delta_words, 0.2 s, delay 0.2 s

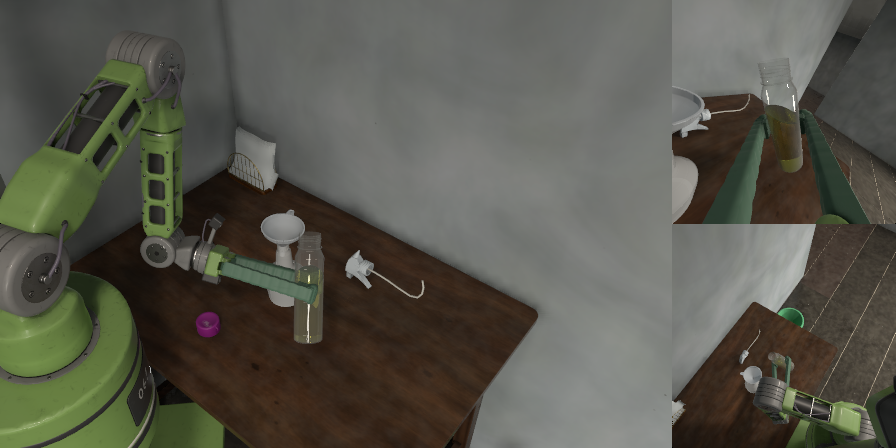R -59 964 907, 96 23 -17, -3 -51 -86, 61. Camera 1170, 0 66 76, 100 0 0

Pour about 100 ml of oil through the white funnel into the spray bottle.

R left 51 up 16 away 22 tipnear 16 ccw 2 close 11
